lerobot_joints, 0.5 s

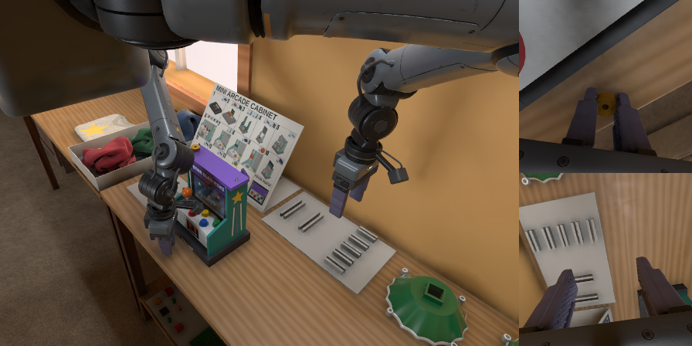R joints 93 55 -123 111 -61 -9 53, 403 -309 261, 0 0 -100, -100 0 0, 68. L joints 46 8 -126 91 -47 -44 -54, 141 33 22, 0 0 -100, -71 -71 0, 22. Torso joints 711. Base. Camera -122 -534 728, 58 55 -60, 71 -70 6
{"right_j1.pos": 93.1, "right_j2.pos": 54.9, "right_j3.pos": -122.9, "right_j4.pos": 111.0, "right_j5.pos": -60.5, "right_j6.pos": -8.8, "right_j7.pos": 53.3, "right_grip.pos": 72, "left_j1.pos": 46.3, "left_j2.pos": 7.7, "left_j3.pos": -126.3, "left_j4.pos": 91.3, "left_j5.pos": -47.2, "left_j6.pos": -43.9, "left_j7.pos": -54.5, "left_grip.pos": 23, "t1.pos": 711.4, "forward.pos": 0.0, "left.pos": 0.0, "turn_left.pos": 0.0}

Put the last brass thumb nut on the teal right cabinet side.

{"right_j1.pos": 93.3, "right_j2.pos": 55.0, "right_j3.pos": -122.9, "right_j4.pos": 111.1, "right_j5.pos": -60.6, "right_j6.pos": -8.7, "right_j7.pos": 53.3, "right_grip.pos": 72, "left_j1.pos": 52.1, "left_j2.pos": 9.4, "left_j3.pos": -118.0, "left_j4.pos": 109.7, "left_j5.pos": -70.4, "left_j6.pos": -46.2, "left_j7.pos": -32.7, "left_grip.pos": 0, "t1.pos": 710.7, "forward.pos": 0.0, "left.pos": 0.0, "turn_left.pos": 0.0}
